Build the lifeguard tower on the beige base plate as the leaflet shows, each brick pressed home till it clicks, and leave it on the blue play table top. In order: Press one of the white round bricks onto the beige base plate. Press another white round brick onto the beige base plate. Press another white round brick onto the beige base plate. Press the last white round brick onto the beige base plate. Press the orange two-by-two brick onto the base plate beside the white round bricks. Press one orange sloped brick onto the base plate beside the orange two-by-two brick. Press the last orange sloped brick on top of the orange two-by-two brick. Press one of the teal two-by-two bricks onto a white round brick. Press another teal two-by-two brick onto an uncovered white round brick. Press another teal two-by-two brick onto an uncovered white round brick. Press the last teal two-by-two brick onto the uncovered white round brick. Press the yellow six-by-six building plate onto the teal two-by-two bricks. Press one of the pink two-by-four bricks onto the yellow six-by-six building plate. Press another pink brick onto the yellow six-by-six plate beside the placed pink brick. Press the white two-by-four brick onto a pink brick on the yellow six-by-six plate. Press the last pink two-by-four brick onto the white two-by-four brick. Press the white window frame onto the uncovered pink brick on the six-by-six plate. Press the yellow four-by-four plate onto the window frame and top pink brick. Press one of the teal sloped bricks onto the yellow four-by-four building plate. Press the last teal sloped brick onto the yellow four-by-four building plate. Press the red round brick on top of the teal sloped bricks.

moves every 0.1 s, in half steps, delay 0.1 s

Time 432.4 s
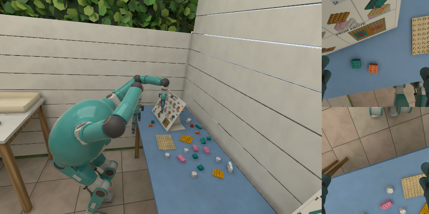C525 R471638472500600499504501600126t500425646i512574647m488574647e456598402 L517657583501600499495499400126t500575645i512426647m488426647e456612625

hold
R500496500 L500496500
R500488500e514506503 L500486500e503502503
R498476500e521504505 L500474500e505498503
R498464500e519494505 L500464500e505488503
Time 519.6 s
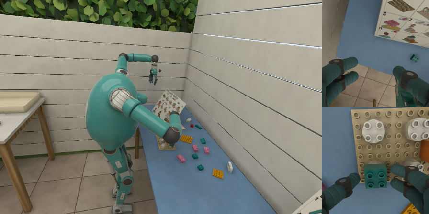C525 R536696511503600503482498598044t500469645i512530646m488530647e522628437 L491625660500600500551500414050t500534645i512467646m488467646e416571661

R505440496500498500500
R526432471500492500500
R551440446499488502500
R566456427497486501500
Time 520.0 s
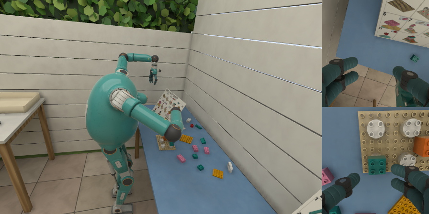C525 R538685509504600503479498598044t500469645i512530646m488530647e523622434 L491625660500600500551500414050t500534645i512467646m488467646e416571661

R572474421497486501500e486454455
R576488419499486502500
R579494416499486502500
R578498415497486501500
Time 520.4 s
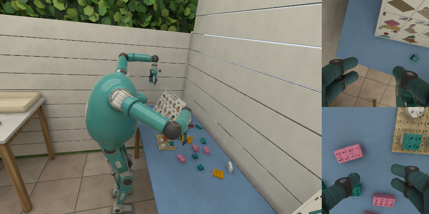C525 R553679493502600502469499595044t500469645i512530646m488530647e521612425 L491625660500600500551500414050t500534645i512467646m488467646e416571661

R577502417497486501500
R577508417497486501500
R576514419498486499500
R570524425498486499500
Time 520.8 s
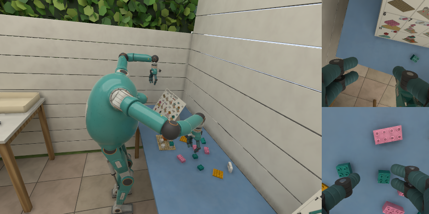C525 R570679475500600501460499592044t500469645i512530646m488530647e518610421 L491625660500600500551500414050t500534645i512467646m488467646e416571661

R563534432498488499500
R541548456498492499500
R517554482498494499500
R505538496
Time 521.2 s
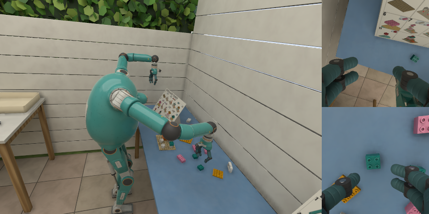C525 R582686461500600501452499588044t500469645i512530646m488530647e519613423 L491625660500600500551500414050t500534645i512467646m488467646e416571661

hold
hold
hold
R497528501
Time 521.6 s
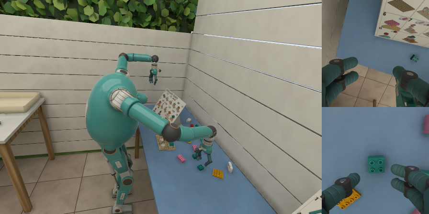C525 R583691460500600500451500587044t500469645i512530646m488530647e520615424 L491625660500600500551500414050t500534645i512467646m488467646e416571661

R495552502500498500500
R495556502
R497542501t500503500i500496500m500496500
R500524500t500504500m500495500
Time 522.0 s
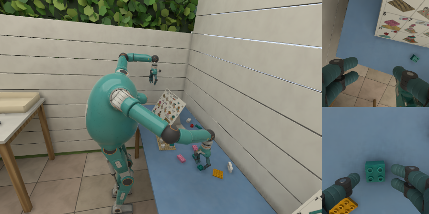C525 R582699461500600500450500587044t500469645i512530646m488530647e520620426 L491625660500600500551500414050t500534645i512467646m488467646e416571661

Rt500504500i500496500m500495500
Rt500504500i500496500m500495500
Rt500504500i500496500m500495500
Rt500504500i500496500m500495500
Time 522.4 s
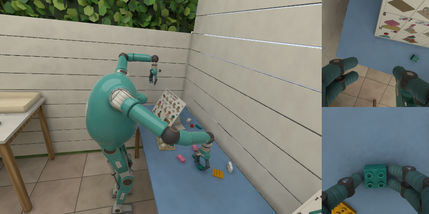C525 R582702461500600500450500587035t500473645i512526646m488525647e519621427 L491625660500600500551500414050t500534645i512467646m488467646e416571661

Rt500504500i500496500m500495500
Rt500499500i500496500m500499500
Rt500502499i500499499m500498499
Rt500509497i500494498m500493497
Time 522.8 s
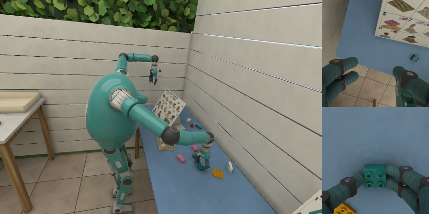C525 R582702461500600500450500587029t500476645i512522647m488522647e519621427 L491625660500600500551500414050t500534645i512467646m488467646e416571661

Rt500517495i500490497m500488496
Rt500517494i500489497m500487496
R500496500i500488496
R496468503e502476492
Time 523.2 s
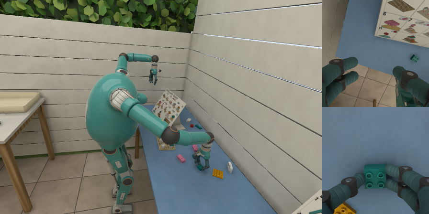C525 R582702461500600500450500587026t500478645i512521646m488521646e519621427 L491625660500600500551500414050t500534645i512467646m488467646e416571661

R491438508500504500500
R467426530500508500500
R441434552501512503500
R427440564502512501500
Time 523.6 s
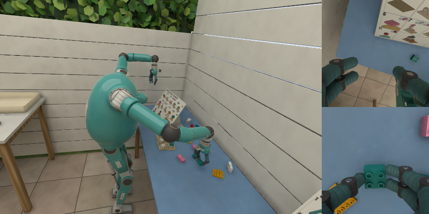C525 R579692463500600500453500588026t500478645i512521646m488521646e519615423 L491625660500600500551500414050t500534645i512467646m488467646e416571661

R420450570500514500500
R414464571499514502500
R410472574501514503500
R409480573501514503500
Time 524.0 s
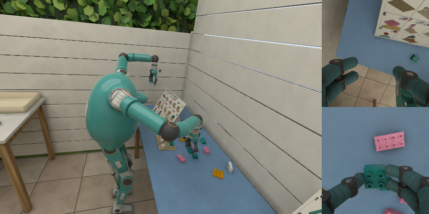C525 R562681477501600500462501592026t500478645i512521646m488521646e517610419 L491625660500600500551500414050t500534645i512467646m488467646e416571661

R409486573501514503500
R409492573501514503500e517510523
R407498572502512501500
R407508567502512501500
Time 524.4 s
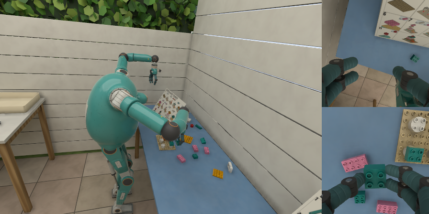C525 R543678493500600500471500596026t500478645i512521646m488521646e519612423 L491625660500600500551500414050t500534645i512467646m488467646e416571661

R410520562499514502500
R423538551499514502500
R442550538501510503500
R468554521502506501500
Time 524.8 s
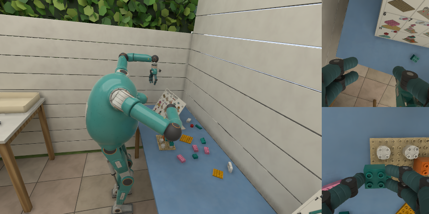C525 R524682506500600500481501598026t500478645i512521646m488521646e523620432 L491625660500600500551500414050t500534645i512467646m488467646e416571661

R490550506
R500530500
hold
R500502500
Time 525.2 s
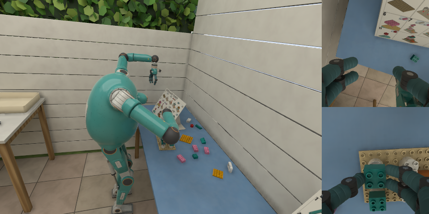C525 R520691509500600500483500599026t500478645i512521646m488521646e522627434 L491625660500600500551500414050t500534645i512467646m488467646e416571661

hold
Rt500518493i500486495m500485495
R500506500500498500500t500521491i500484494m500483494
R501514503499496497500t500522491i500483494m500482494
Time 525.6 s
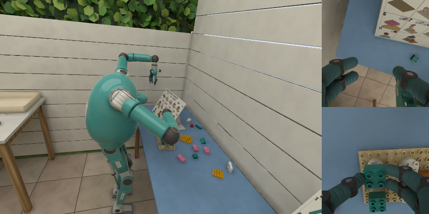C525 R520692509500600500483500599026t500478645i512521646m488521646e522627434 L491625660500600500551500414050t500534645i512467646m488467646e416571661

R501516503
R500510500
R500508500
R500508500
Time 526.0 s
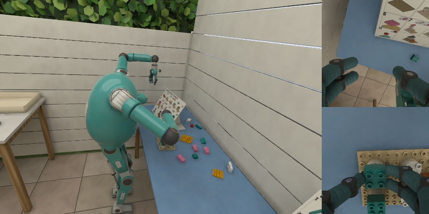C525 R520694509501600500481500598025t500478644i512521646m488521646e521628435 L491625660500600500551500414050t500534645i512467646m488467646e416571661

R500512500
R499516497
R499520497
R499518497
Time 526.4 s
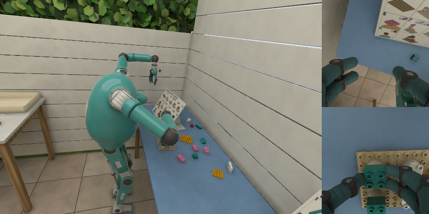C525 R520696509501600500481500598025t500478644i512521646m488521646e521629435 L491625660500600500551500414050t500534645i512467646m488467646e416571661

R497518496
hold
hold
hold
R499510497
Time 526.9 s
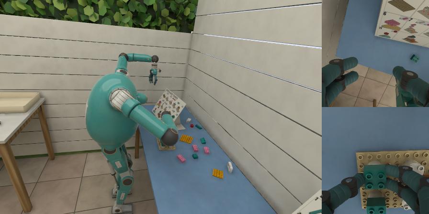C525 R520696509502600501481500598025t500478644i512521645m488520646e521629435 L491625660500600500551500414050t500534645i512467646m488467646e417571661

R500502500500500500500t500516494i500488497m500487496
R500500500t500506498i500496499m500495499
Rt500499500i500501500m500501500
Rt500498500i500502500m500502500
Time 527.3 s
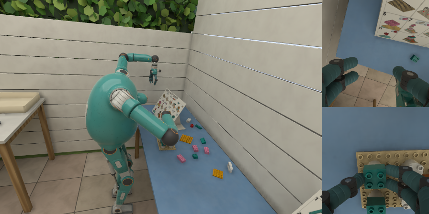C525 R520696509502600501481500598027t500477644i512521646m488521646e521629435 L491625660500600500551500414050t500534645i512467646m488467646e416572661

Rt500497500i500503500m500503500
R500502500t500497500i500504500m500504500
Rt500494500i500506500m500507500
hold
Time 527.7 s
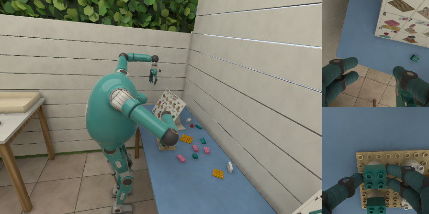C525 R520696509502600501481500598035t500473645i512525646m488525646e521629435 L491625660500600500551500414050t500534645i512467646m488467646e416571661

Rt500497501i500504501
Rt500498501m500502500
R500494500500502500500
R501464498500506500500
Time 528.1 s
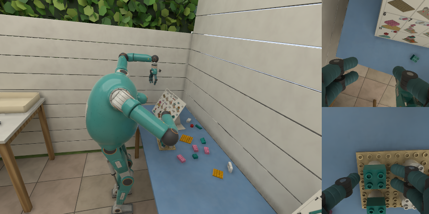C525 R520696509502600501481500598044t500469645i512530647m488530646e521629435 L491625660500600500551500414050t500534645i512467646m488467646e416571661

R509432496500516500500
R541422489499538502500
R575428476501560503500
R602446466501572503500
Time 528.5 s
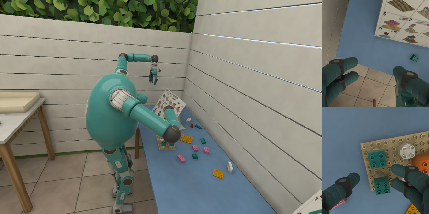C525 R526683507502600500501500600045t500468646i512530647m488530646e522624433 L491625660500600500551500414050t500534645i512467646m488467646e416571661

R612464460501574503500
R616478457500574500500
R616486457500574500500
R616502457500574500500
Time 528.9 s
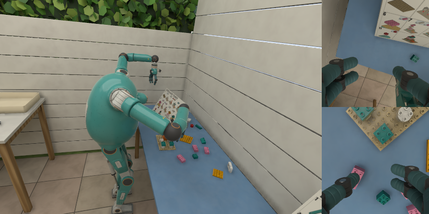C525 R550675499501600500554500584045t500468646i512530647m488530646e522617429 L491625660500600500551500414050t500534645i512467646m488467646e416571661

R614518456500572500500e509498517
R603538459500570500500
R591554464500566500500
R559568476498548499500
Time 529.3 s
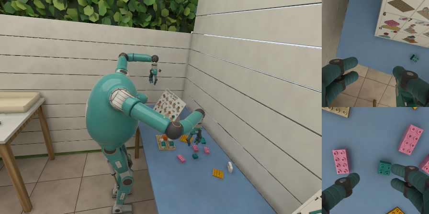C525 R573680490499600500589501545045t500468646i512530647m488530646e524617433 L491625660500600500551500414050t500534645i512467646m488467646e416571661

R529566489499530497500
R508544498499514497500
hold
hold
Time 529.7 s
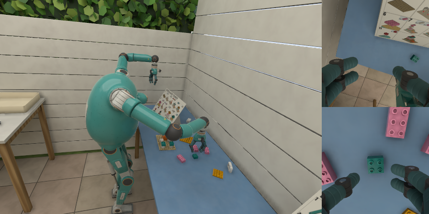C525 R579691487499600500597500526045t500468646i512530647m488530646e524623437 L491625660500600500551500414050t500534645i512467646m488467646e416571661

hold
hold
hold
R499528502
R499552502
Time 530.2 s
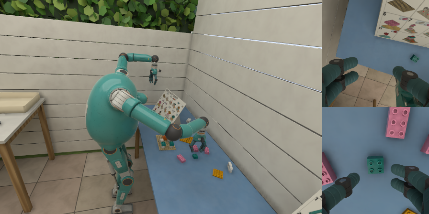C525 R579691487500600500596500526045t500468646i512530647m488530646e524623437 L491625660500600500551500414050t500534645i512467646m488467646e416571661

R499558502
R502542501t500504500i500495500m500496500
R499526502t500505500
Rt500505500i500495500m500496500
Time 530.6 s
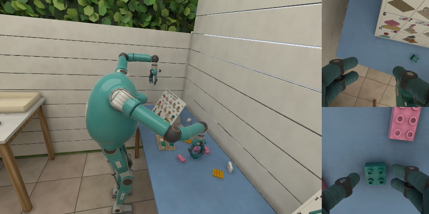C525 R579701488500600500596500526043t500469646i512529647m488529646e524628440 L491625660500600500551500414050t500534645i512467646m488467646e416571661

Rt500505500i500495500m500496500
Rt500505500i500495500m500496500
Rt500505500i500495500m500496500
Rt500505500i500495500m500496500
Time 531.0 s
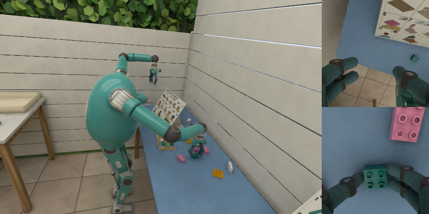C525 R579702488500600500596500527031t500476646i512523647m488524646e523629440 L491625660500600500551500414050t500534645i512467646m488467646e416571661

Rt500501499i500499499m500500501
Rt500507498i500494498m500496499
Rt500514495i500489496m500490497
R500494500t500518493i500486495m500487495
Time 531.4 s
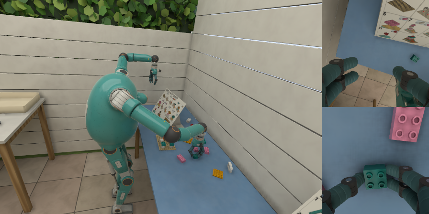C525 R579702488500600500596500527028t500477645i512522647m488523647e523629440 L491625660500600500551500414050t500534645i512467646m488467646e416571661

R496466503
R488436509500502500500i500485496m500487496
R463426530500504500500e505466480
R435432551
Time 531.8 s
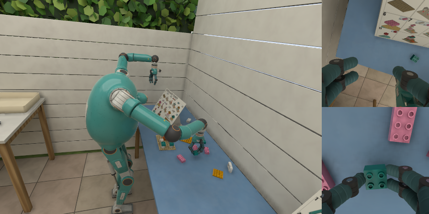C525 R577693489500600500597500525026t500479645i512521647m488522646e524626438 L491625660500600500551500414050t500534645i512467646m488467646e416571661

R418444569499504502500
R414456576501506503500
R411466581501506503500
R414474580500506500500
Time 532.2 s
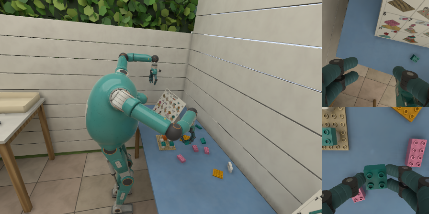C525 R559682504500600500598500522026t500479645i512521647m488522646e525622437 L491625660500600500551500414050t500534645i512467646m488467646e416571661

R413486582500504500500
R414502580501504503500
R426526566501504503500
R444546551499504502500
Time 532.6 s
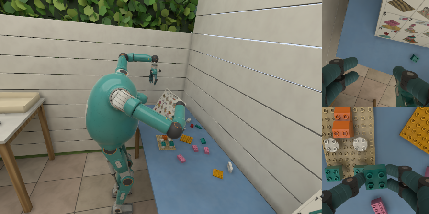C525 R541680521500600500598500519026t500479645i512521647m488522646e527626446 L491625660500600500551500414050t500534645i512467646m488467646e416571661

R468556528
R490552510502502501500
R498532499
R501512498
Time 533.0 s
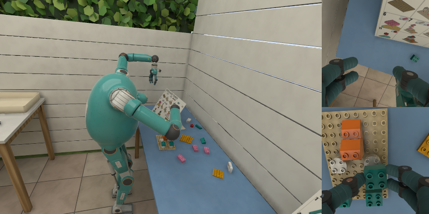C525 R535691526499600500599501517026t500479645i512521647m488522646e525633452 L491625660500600500551500414050t500534645i512467646m488467646e416571661

hold
hold
R495498504502504497500t500519493i500483494m500485495
R492498507503506495500t500522491i500481493m500483494
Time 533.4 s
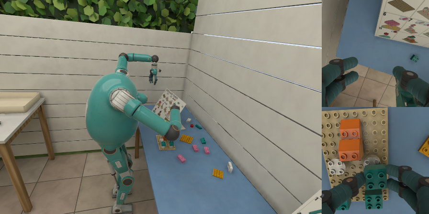C525 R535692526500600500599500517026t500479645i512521647m488522646e525634452 L491625660500600500551500414050t500534645i512467646m488467646e416571661

R491508508m500482494
R492518507500502500500e499504506
R495518504
R499510502
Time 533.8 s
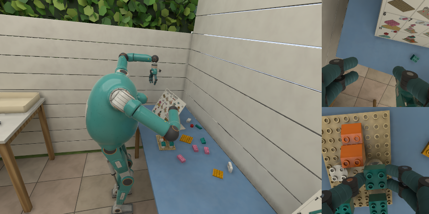C525 R534694528502600501599498514025t500479645i512521647m488522646e524635453 L491625660500600500551500414050t500534645i512467646m488467646e416571661

R500510500
R500510500
R498512499
R498516499
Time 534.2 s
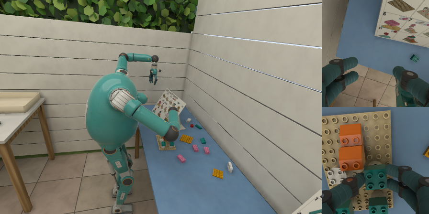C525 R534696528502600501599498514025t500479645i512521647m488522646e524636453 L491625660500600500551500414050t500534645i512467646m488467646e416571661

R499520497
R497520496
hold
hold
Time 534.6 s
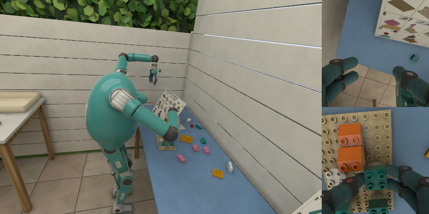C525 R534697528502600502599497514025t500479645i512521646m488522646e523637453 L491625660500600500551500414050t500534645i512467646m488467646e416571661

hold
hold
R498510499
R500502500500500500500t500517493i500485495m500487496
R500502500t500506498i500495499m500495499
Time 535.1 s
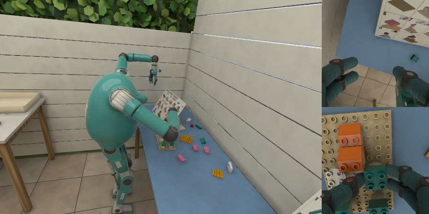C525 R534696528502600502599498514025t500479645i512521646m488522646e524637453 L491625660500600500551500414050t500534645i512467646m488467646e417571661

R500502500t500499500i500501500m500501500
Rt500498500i500502500m500502500
Rt500497500i500503500m500503500
Rt500496500i500504500m500504500
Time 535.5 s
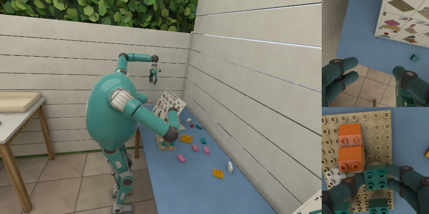C525 R534696528502600502599497514029t500477645i512523647m488524646e524637453 L491625660500600500551500414050t500534645i512467646m488467646e416571661

Rt500493500i500507500m500506500
Rm500504500
Ri500503500
Ri500501500
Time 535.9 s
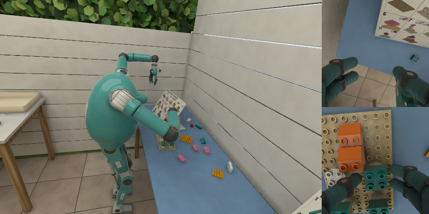C525 R534697528502600502599497514042t500470645i512529647m488529646e523637453 L491624660500600500551500414050t500534645i512467646m488467646e416571661

R500496500t500499501
R500468500500496500500
R498440503500486500500
R490432517498462499500m500501500
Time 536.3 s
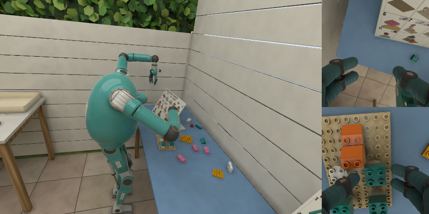C525 R534692528503600502599497516044t500469646i512530647m488530646e524636452 L491625660500600500551500414050t500534645i512467646m488467646e416571661

R483440534497440501500
R478446547497430501500
R474454554498428499500
R471462559498428499500
